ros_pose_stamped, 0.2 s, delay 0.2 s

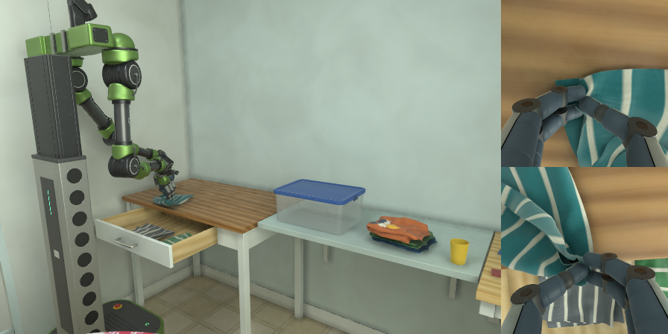R 427 -27 852, 33 3 -95, 1 -100 -3, 0, tips 0 -5 141, 12 7 144, -12 7 144. L 610 181 798, 3 -3 -100, -2 -100 3, 0, tips 0 3 140, 12 -8 144, -12 -7 144. Base. Camera -812 -1598 1400, 77 61 -20, 62 -79 -2
right_pose: {position: {x: 0.4274, y: -0.0266, z: 0.8519}, orientation: {x: -0.986, y: -0.001, z: -0.165, w: 0.014}}
right_gripper: {position: 0.0000}
right_thumb: {thumb_x: 0.0000, thumb_y: -0.0051, thumb_z: 0.1407}
right_index: {index_x: 0.0115, index_y: 0.0071, index_z: 0.1443}
right_middle: {middle_x: -0.0115, middle_y: 0.0072, middle_z: 0.1442}
left_pose: {position: {x: 0.6102, y: 0.1813, z: 0.7982}, orientation: {x: 1.000, y: -0.009, z: 0.017, w: 0.016}}
left_gripper: {position: 0.0000}
left_thumb: {thumb_x: 0.0000, thumb_y: 0.0030, thumb_z: 0.1397}
left_index: {index_x: 0.0115, index_y: -0.0078, index_z: 0.1438}
left_middle: {middle_x: -0.0115, middle_y: -0.0071, middle_z: 0.1435}
base: {forward: 0.0000, left: 0.0000, turn_left: 0.000}

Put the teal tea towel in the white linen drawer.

right_pose: {position: {x: 0.4273, y: -0.0265, z: 0.8519}, orientation: {x: -0.986, y: -0.001, z: -0.165, w: 0.015}}
right_thumb: {thumb_x: 0.0000, thumb_y: 0.0099, thumb_z: 0.1326}
right_index: {index_x: 0.0115, index_y: -0.0071, index_z: 0.1375}
right_middle: {middle_x: -0.0115, middle_y: -0.0067, middle_z: 0.1372}
left_pose: {position: {x: 0.6093, y: 0.1814, z: 0.8169}, orientation: {x: 1.000, y: -0.009, z: 0.017, w: 0.016}}
left_thumb: {thumb_x: 0.0000, thumb_y: -0.0094, thumb_z: 0.1328}
left_index: {index_x: 0.0115, index_y: 0.0051, index_z: 0.1377}
left_middle: {middle_x: -0.0115, middle_y: 0.0049, middle_z: 0.1375}
base: {forward: 0.0000, left: 0.0001, turn_left: 0.000}
